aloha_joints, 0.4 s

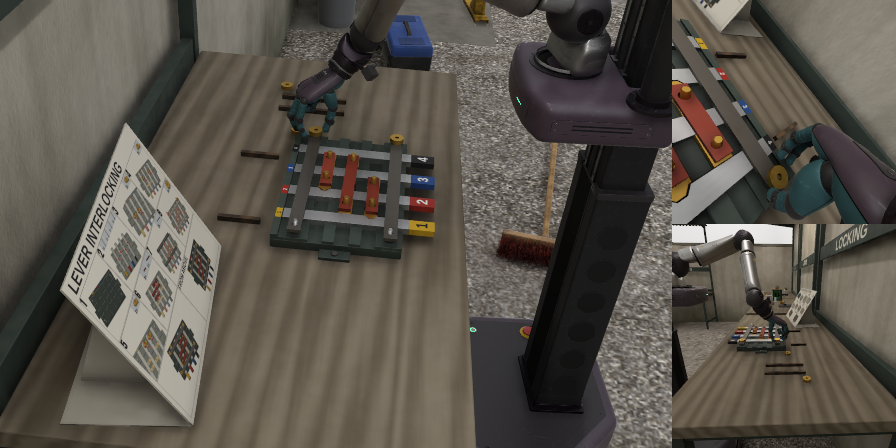R joints -10 70 -43 103 -59 -56 52, 540 -120 61, 1 -1 -100, 95 32 0, 37, tips 15 21 124, 24 73 125, 6 73 125, -10 40 66, -21 39 60. Torso joints 844. Base. Camera 513 1410 951, -2 -80 -60, -100 -2 5
[-0.180, 1.222, -0.757, 1.805, -1.025, -0.986, 0.904, 0.39, 0.015, 0.021, 0.124, 0.024, 0.073, 0.125, 0.006, 0.073, 0.125, -0.010, 0.040, 0.066, -0.021, 0.039, 0.060, 0.844, 0.000, 0.000, 0.000]

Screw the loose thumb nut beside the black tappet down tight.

[-0.051, 1.375, -0.854, 1.382, -1.584, -1.474, 0.505, 0.39, 0.015, 0.021, 0.124, 0.024, 0.073, 0.125, 0.006, 0.073, 0.125, -0.010, 0.040, 0.066, -0.021, 0.039, 0.060, 0.844, 0.000, 0.000, 0.000]
